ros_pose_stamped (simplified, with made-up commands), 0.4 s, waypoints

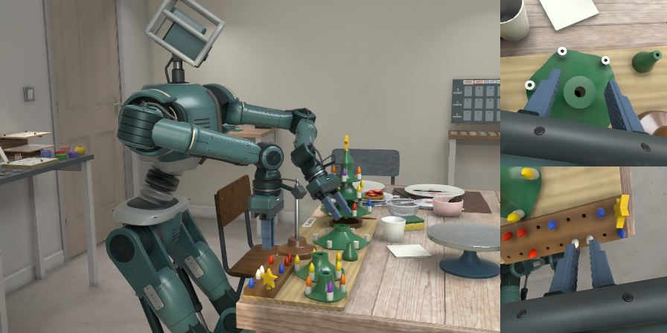R 404 -321 119, 0 0 -100, -1 -100 0, 16. L 515 58 102, 61 -19 -77, -30 -95 0, 54. Base. Camera 787 -1558 535, -32 93 -18, 95 32 -2
right_pose: {position: {x: 0.4045, y: -0.3210, z: 0.1191}, orientation: {x: -1.000, y: 0.006, z: -0.002, w: 0.001}}
right_gripper: {position: 0.0156}
left_pose: {position: {x: 0.5148, y: 0.0582, z: 0.1018}, orientation: {x: 0.930, y: -0.143, z: 0.335, w: 0.053}}
left_gripper: {position: 0.0542}
base: {forward: 0.0000, left: 0.0000, turn_left: 0.000}

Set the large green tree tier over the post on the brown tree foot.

right_pose: {position: {x: 0.4045, y: -0.3211, z: 0.1190}, orientation: {x: -1.000, y: 0.006, z: -0.002, w: 0.001}}
left_pose: {position: {x: 0.5146, y: 0.0583, z: 0.0687}, orientation: {x: 0.930, y: -0.142, z: 0.335, w: 0.053}}
